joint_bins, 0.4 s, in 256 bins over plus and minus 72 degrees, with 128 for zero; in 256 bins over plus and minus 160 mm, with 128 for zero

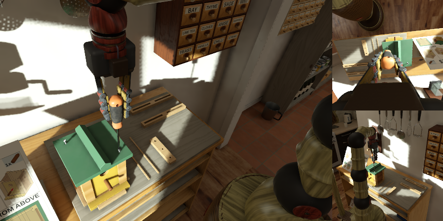R joints -21 8 -5 104 0 72 -142, 491 180 365, 0 0 -100, 29 96 0, 31. Torso joints 173. Base. Camera 169 435 739, 41 -62 -67, -78 -62 10

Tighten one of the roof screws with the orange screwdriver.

128 127 129 127 127 129 198 0 128 128 128 128
